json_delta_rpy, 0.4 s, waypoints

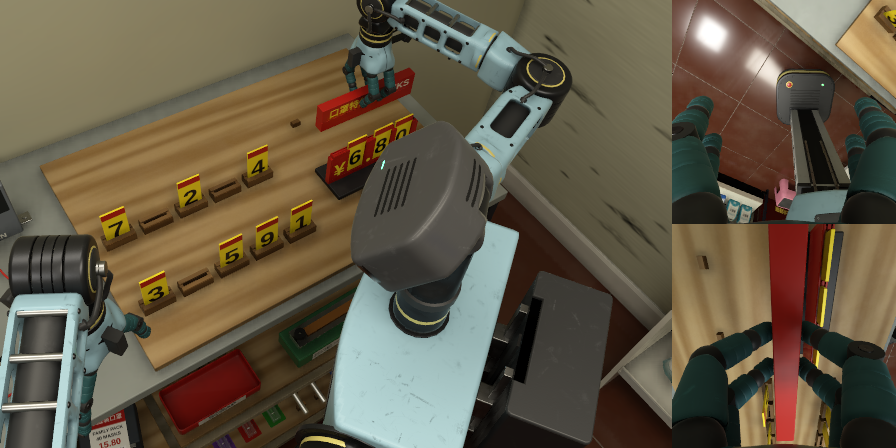R 282 -583 187, -1 -1 -100, -82 57 0, 13, tips 18 -13 130, 19 16 130, -19 16 131, -19 -14 130. L 378 162 333, 0 0 -100, 0 -100 0, 112, tips 19 66 131, 19 -66 131, -19 -66 131, -19 66 131. Base. Camera 61 410 1115, 14 -58 -80, -93 -35 9

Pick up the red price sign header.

{"right": {"position": {"x": -37.2, "y": 26.0, "z": -13.0}, "rotation": {"roll": 1.1, "pitch": 0.8, "yaw": 0.0}, "grip": 0.00, "thumb": {"thumb_x": 0.0, "thumb_y": 23.0, "thumb_z": -12.0}, "index": {"index_x": 0.0, "index_y": -35.4, "index_z": -21.7}, "middle": {"middle_x": 0.0, "middle_y": -37.4, "middle_z": -23.8}, "ring": {"ring_x": 0.0, "ring_y": 34.7, "ring_z": -23.2}}, "left": {"position": {"x": 0.3, "y": 0.2, "z": -0.4}, "rotation": {"roll": 0.0, "pitch": -0.1, "yaw": 0.0}}, "base": {"forward": 0.0, "left": 0.2, "turn_left": 0.0}}
